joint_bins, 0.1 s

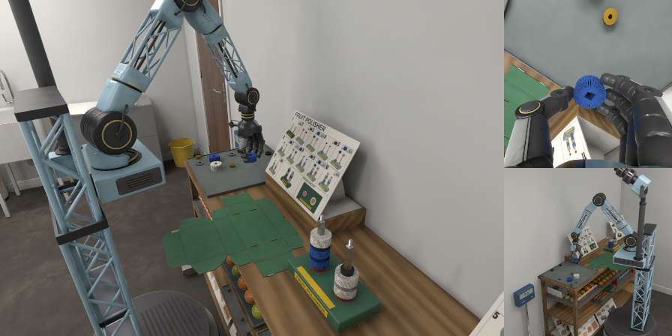R joints -9 36 -1 116 2 28 -18, 637 80 124, 0 0 -100, 91 41 0, 52, tips 0 -36 176, 30 30 177, 0 40 179, -30 30 177. Torso joints 631. Base. Camera -86 -1053 740, 48 75 -45, 83 -56 -5

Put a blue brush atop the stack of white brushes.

136 124 128 132 127 128 121 62 128 128 128 128 128 128 128 128 128 128 128 128 128 128 128 128
